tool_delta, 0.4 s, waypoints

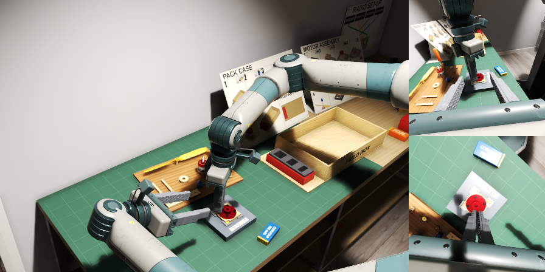R 78 786 809, 0 100 0, -34 0 -94, 6. L 7 698 724, 71 37 60, 65 0 -76, 70. Base. Camera 835, 3 56 83, 100 -5 0

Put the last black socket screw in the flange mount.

R500500503500500500499 L500500500 B500500500
